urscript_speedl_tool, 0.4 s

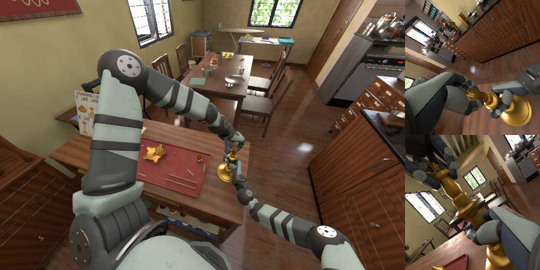R 119 591 401, -74 2 68, 68 -2 74, 0, tips 13 39 102, 18 42 105, 4 36 103, -10 38 102. L 143 486 375, -2 100 0, -92 -2 -40, 16, tips 13 -26 104, 19 -56 105, 5 -54 105, -9 -35 48. Base. Head 33 46. Camera 1547, 0 72 69, 100 0 0

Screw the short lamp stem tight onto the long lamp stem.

speedl(in_tool([-0.001, 0.000, 0.000, 0.00, 0.01, -0.01]), a=5) # right
rq_move(255) # right
set_thumb([0.000, 0.000, 0.000]) # right
set_index([0.000, 0.000, 0.000]) # right
set_middle([0.000, 0.000, 0.000]) # right
set_ring([0.000, 0.000, 0.000]) # right
speedl(in_tool([0.000, -0.001, -0.001, 0.01, 0.00, 1.93]), a=5) # left
rq_move(252) # left
set_thumb([0.000, 0.000, 0.000]) # left
set_index([0.000, 0.000, 0.000]) # left
set_middle([0.000, 0.000, 0.000]) # left
set_ring([0.000, -0.002, -0.004]) # left
set_base([0.000, 0.000, 0.000])
set_head([0.00, 0.00])
